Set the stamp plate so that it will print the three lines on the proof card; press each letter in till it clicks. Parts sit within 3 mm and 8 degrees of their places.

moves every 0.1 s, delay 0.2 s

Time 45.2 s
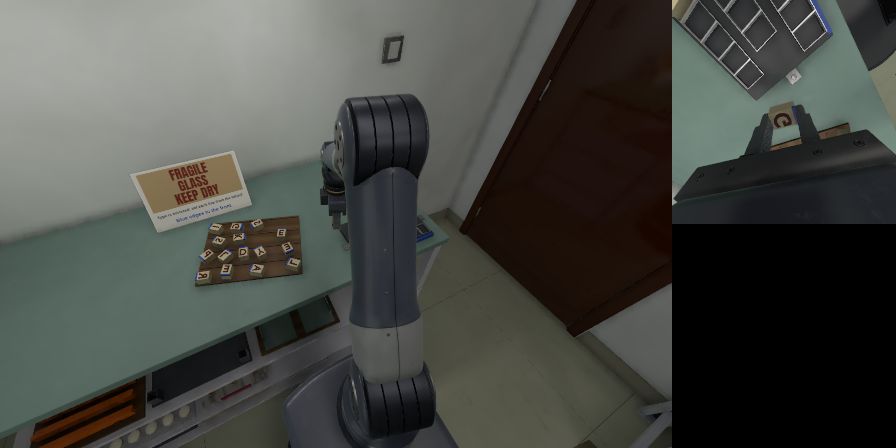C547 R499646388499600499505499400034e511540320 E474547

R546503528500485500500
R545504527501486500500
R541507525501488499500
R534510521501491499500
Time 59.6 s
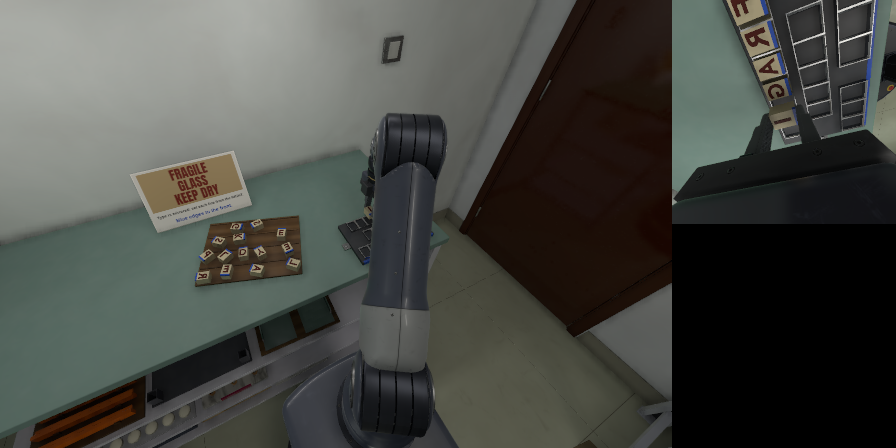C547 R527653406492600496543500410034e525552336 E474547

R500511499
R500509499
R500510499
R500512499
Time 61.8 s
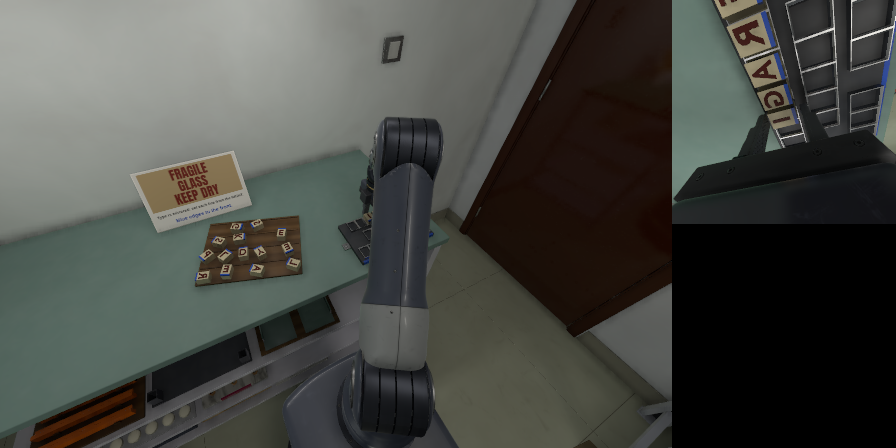C547 R527660406492600497543501410046e526555339 E474547

R488478495500503500500
R476481491500505500500
R464486487501507499500
R455490484500510499500
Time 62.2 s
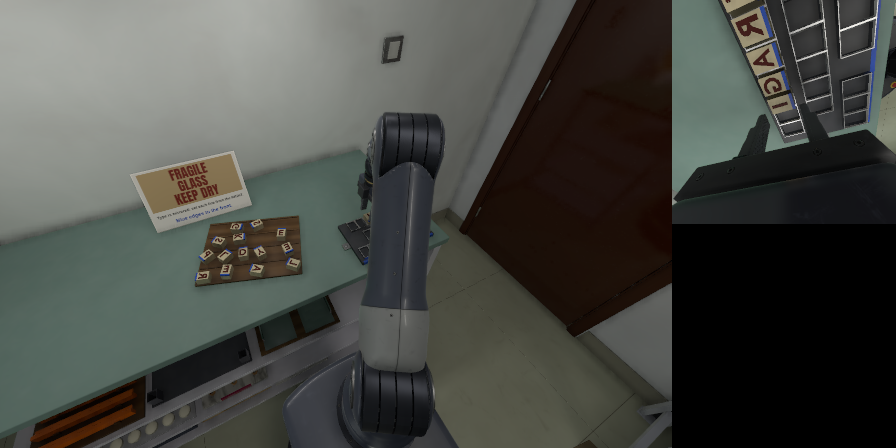C547 R523653405492600497541500409046e524552336 E474547

R451493483500511499500
R451496483500512500500
R451497482500513500500
R452497482500513499500
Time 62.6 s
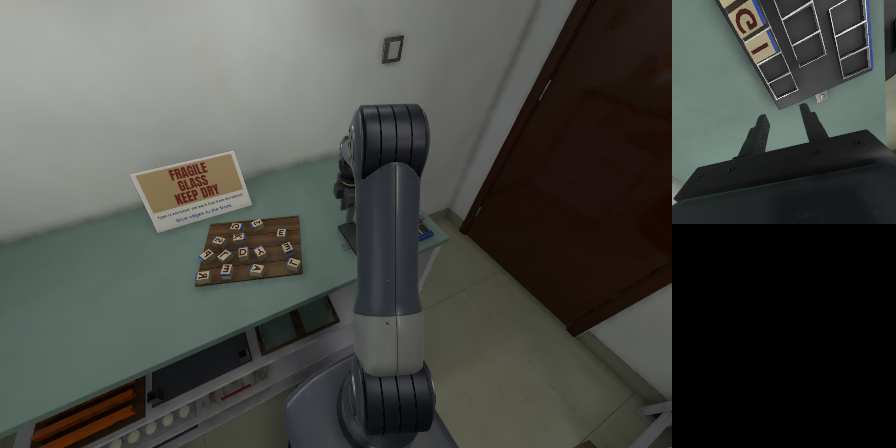C547 R504649398493600499527501404046e516546329 E474547

R452497483500513499500
R451498482500514499500
R451499482500515499500
R452499483500515500500
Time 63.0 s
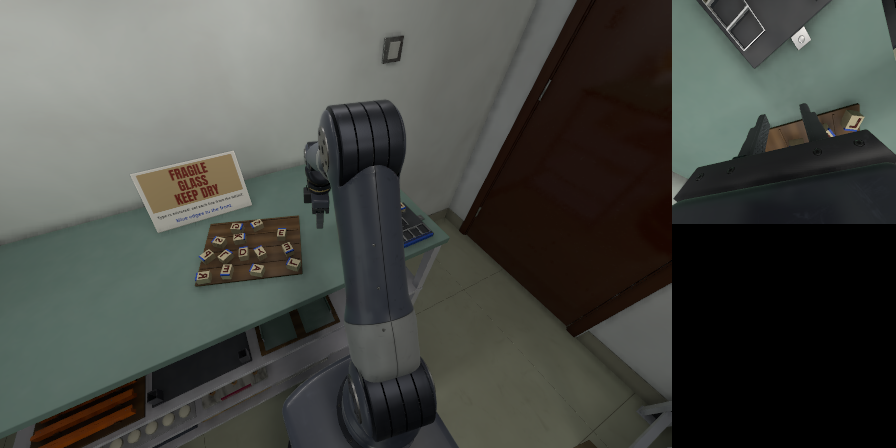C547 R483648391495600500507500400046e506543324 E474547

R451499483500515500500
R452499483500514499500
R451500483499514499500
R452501483499514500500
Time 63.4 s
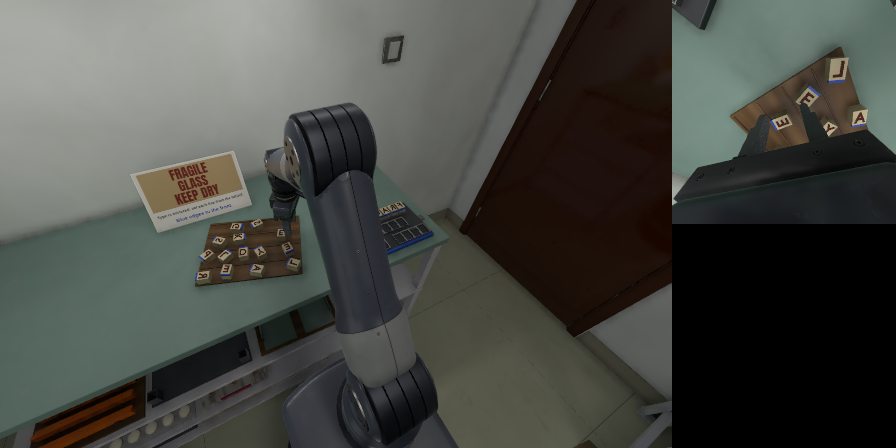C547 R461648384497600501485501401046e497543321 E474547

R451501482500514500500
R452502482500513500500
R452503482499512500500
R453504483499511500500
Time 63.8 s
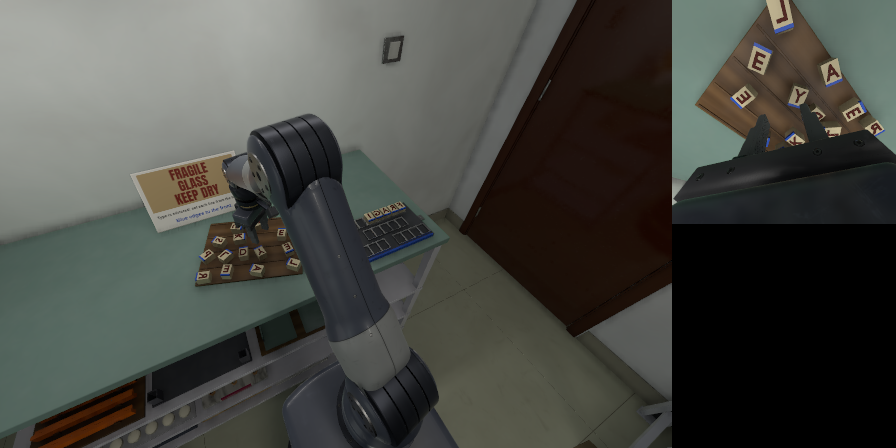C547 R440649376499600501465501406046e486546319 E474547

R457506485499509500500
R464509487499508500500
R477511491500505500500
R488510494500503500500
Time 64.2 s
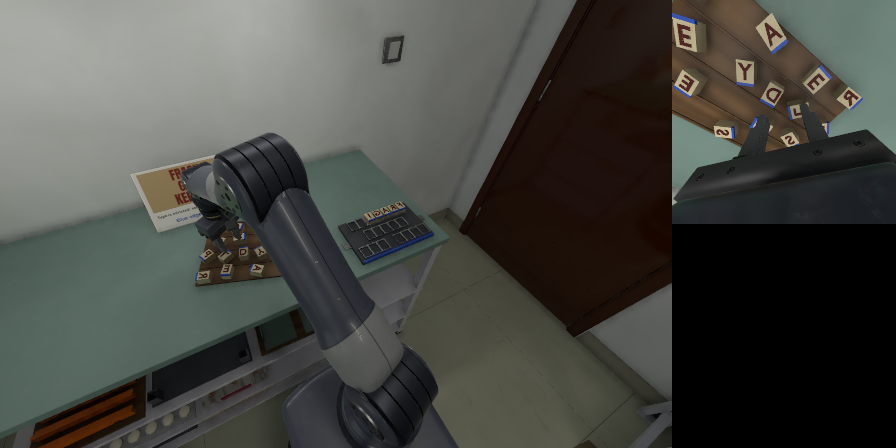C547 R420651370500600500451500413046e475552318 E474547

R496506498
hold
hold
hold
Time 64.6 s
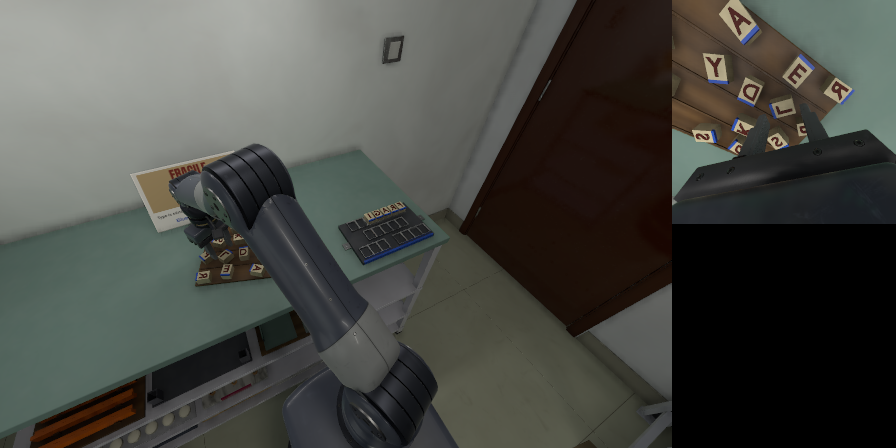C547 R415655368500600500447500415046e470556318 E474547

hold
hold
R502498500
hold
R502499499
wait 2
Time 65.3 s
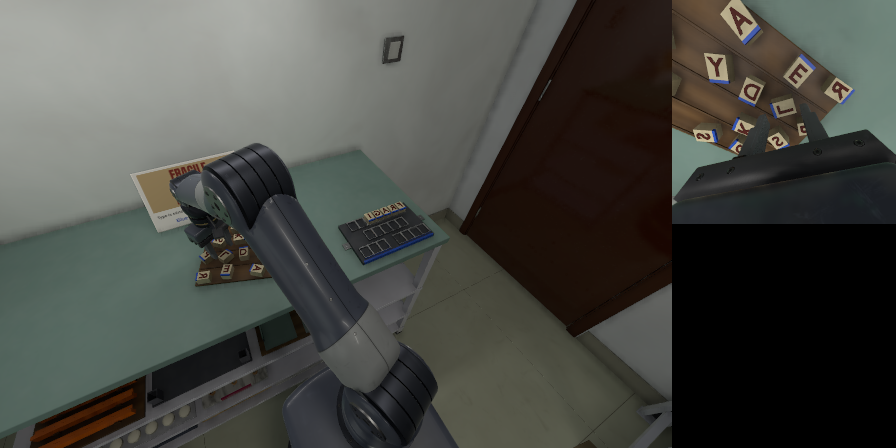C547 R415655368500600500447500415046e470556319 E474547

R502504500
R503509499
R502513499
R501513499
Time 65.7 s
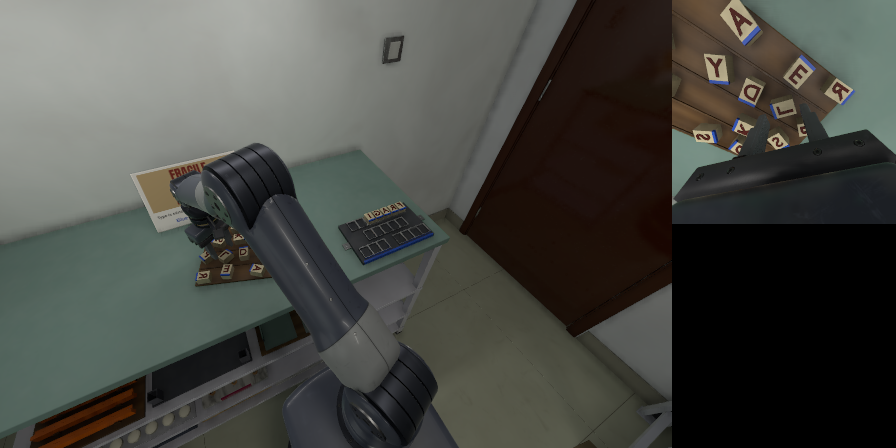C547 R415656368500600500447500415046e470556319 E474547

R501510499
R501506500
hold
hold
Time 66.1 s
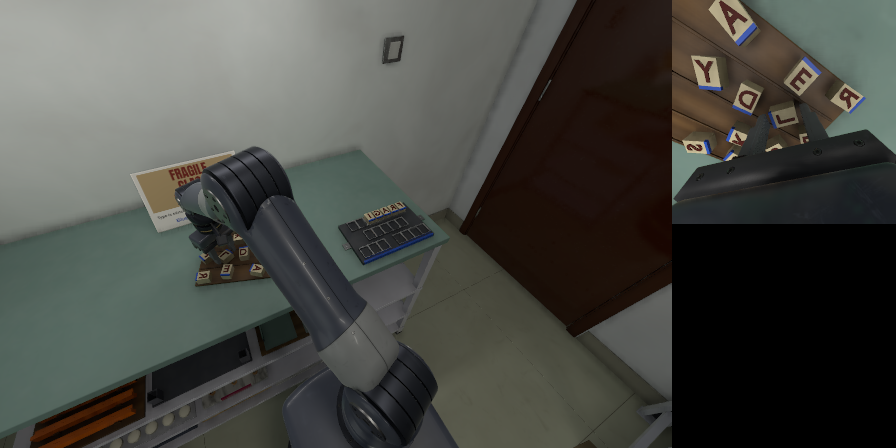C547 R416661368500600500447500415046e469558320 E474547

R501499499500500501478
hold
hold
hold
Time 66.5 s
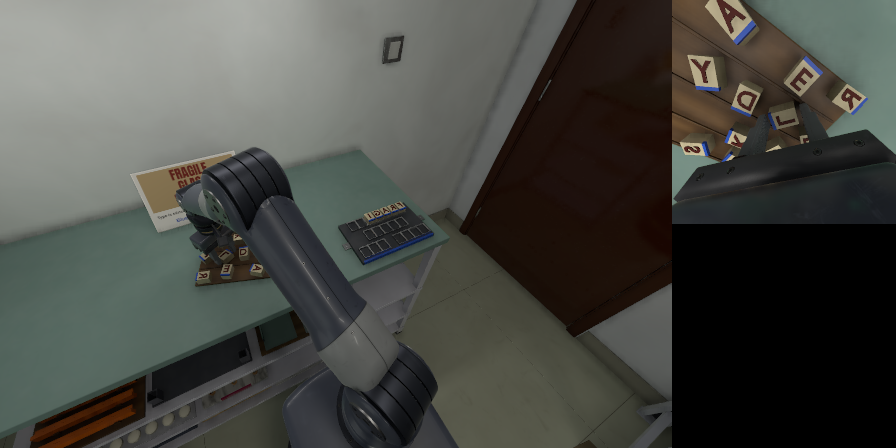C547 R416662368500600500447500415046e469558320 E474547

hold
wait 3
R501489499
R502479499
R505474500500502500500
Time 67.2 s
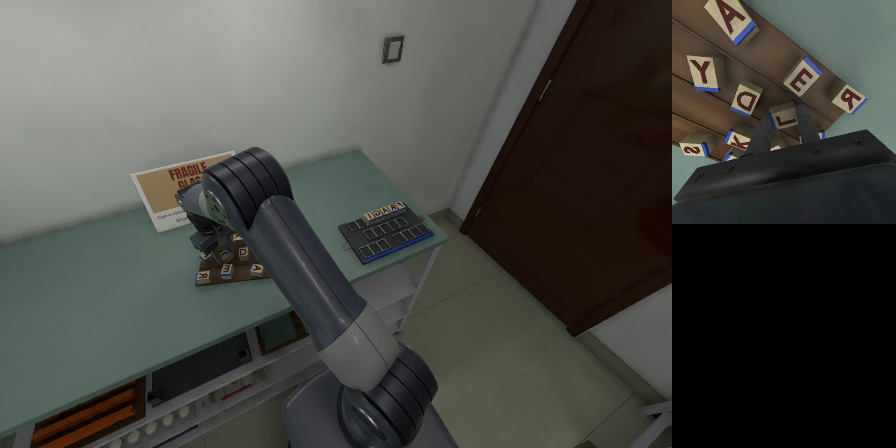C547 R416662368499600500447500415034e469558320 E474547

R511474503500506500500
R526478508500512500500
R541484513500518500500
R550489516500524500500
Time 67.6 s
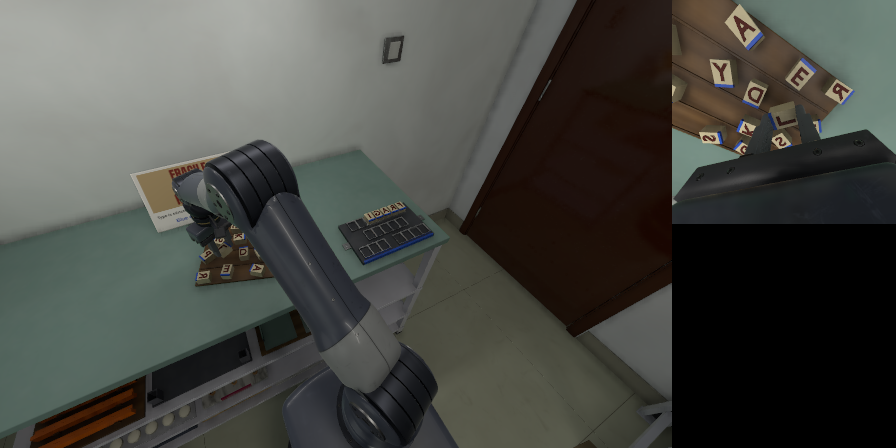C547 R418652368499600500444500417034e472554318 E474547

R555492518500529500500
R557495519500532500500
R557496519500534500500
R556497518500534500500
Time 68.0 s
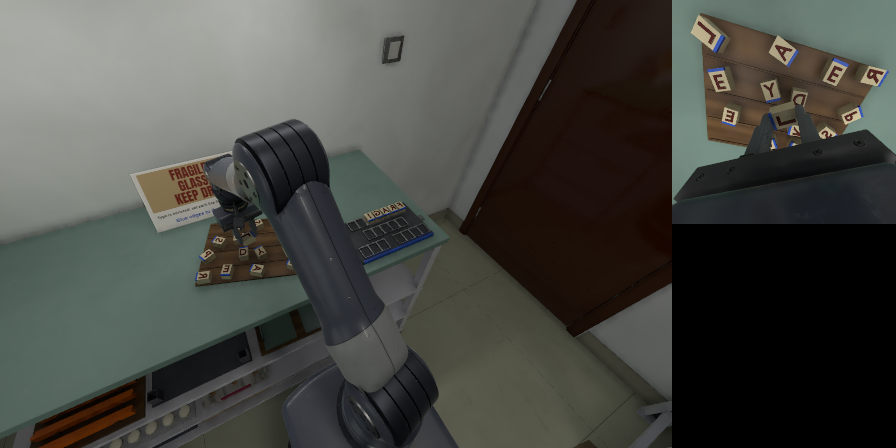C547 R434648373499600500423499437034e484547318 E474547

R556497518500536499500
R554498517500536499500
R555499518500536500500
R555499518500535500500
